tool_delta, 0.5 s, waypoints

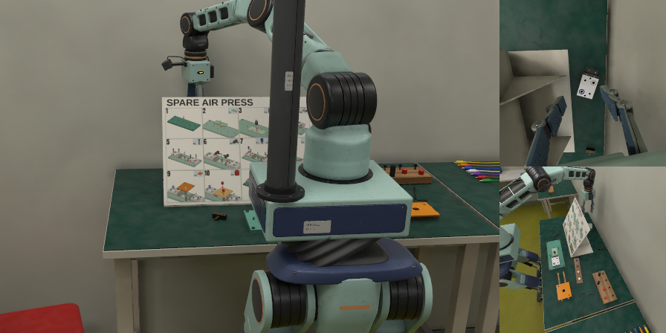R -146 474 1772, 0 100 1, -37 0 93, 70. Base. Camera 649, 1 33 95, 100 -3 0

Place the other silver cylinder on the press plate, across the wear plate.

R475510614500500563500 B500500500
